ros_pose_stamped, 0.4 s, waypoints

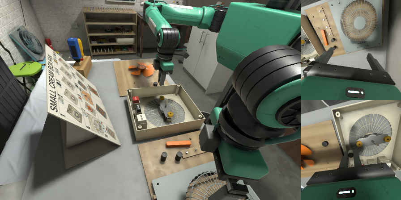R 543 -75 922, 0 -1 -100, 20 98 -1, 16. L 687 351 1015, 0 1 -100, 57 82 1, 110. Base. Camera 874 393 1302, -39 -64 -66, -89 45 8
right_pose: {position: {x: 0.5428, y: -0.0751, z: 0.9225}, orientation: {x: -0.100, y: -0.995, z: 0.004, w: 0.001}}
right_gripper: {position: 0.0162}
left_pose: {position: {x: 0.6867, y: 0.3506, z: 1.0154}, orientation: {x: -0.298, y: -0.954, z: -0.005, w: 0.002}}
left_gripper: {position: 0.1100}
base: {forward: 0.0000, left: 0.0000, turn_left: 0.000}

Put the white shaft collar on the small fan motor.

right_pose: {position: {x: 0.5591, y: 0.0196, z: 0.9138}, orientation: {x: -0.100, y: -0.995, z: 0.002, w: 0.000}}
right_gripper: {position: 0.0000}
left_pose: {position: {x: 0.6867, y: 0.3509, z: 1.0154}, orientation: {x: -0.298, y: -0.954, z: -0.005, w: 0.002}}
base: {forward: 0.0001, left: 0.0001, turn_left: 0.000}
